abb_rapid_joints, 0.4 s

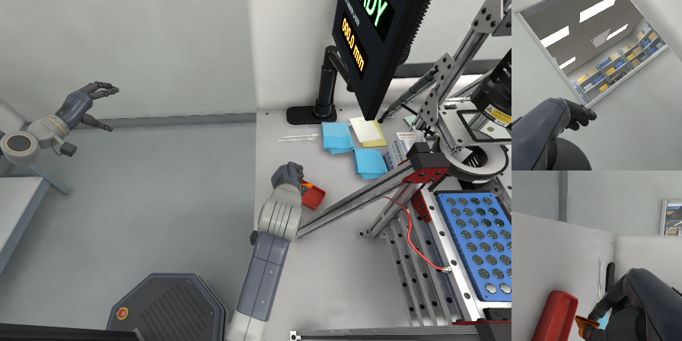R joints 43 47 -63 87 49 -53 -68, 633 -160 75, 69 -20 -70, 24 97 -4, 0, tips 16 36 124, 16 54 126, 7 44 68, -10 41 60, -21 40 55. L joints 102 102 -134 139 -40 -62 128, 398 379 178, 67 23 -71, -67 -24 -71, 96, tips 15 12 123, 21 -106 124, 4 -106 125, -13 -107 122, -28 -104 102. Torso joints 524. Camera 339 -355 666, 34 45 -83, 72 -69 -8
T_ROB_R: MoveAbsJ [42.9,46.9,-63.2,87.1,48.5,-52.7,-67.7], vmax, fine, tool0;
T_ROB_R: g_MoveTo 0.0;
T_ROB_R: Set_thumb [15.9,36.0,124.5];
T_ROB_R: Set_index [16.5,54.5,126.0];
T_ROB_R: Set_middle [6.7,44.2,67.7];
T_ROB_R: Set_ring [-9.6,41.0,59.7];
T_ROB_R: Set_little [-21.4,40.2,55.0];
T_ROB_L: MoveAbsJ [102.0,101.6,-134.1,138.5,-39.9,-62.3,128.2], vmax, fine, tool0;
T_ROB_L: g_MoveTo 96.0;
T_ROB_L: Set_thumb [15.0,12.0,123.1];
T_ROB_L: Set_index [21.1,-105.7,124.2];
T_ROB_L: Set_middle [4.0,-106.2,125.3];
T_ROB_L: Set_ring [-12.5,-106.9,121.6];
T_ROB_L: Set_little [-28.1,-104.4,102.2];
Set_torso [523.6];

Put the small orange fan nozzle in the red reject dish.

T_ROB_R: MoveAbsJ [42.5,46.3,-63.2,87.2,46.5,-52.2,-66.0], vmax, fine, tool0;
T_ROB_R: Set_thumb [16.7,40.4,123.2];
T_ROB_R: Set_index [17.2,49.5,124.5];
T_ROB_R: Set_middle [6.7,44.1,67.2];
T_ROB_R: Set_ring [-9.7,40.9,59.6];
T_ROB_R: Set_little [-21.1,40.2,55.2];
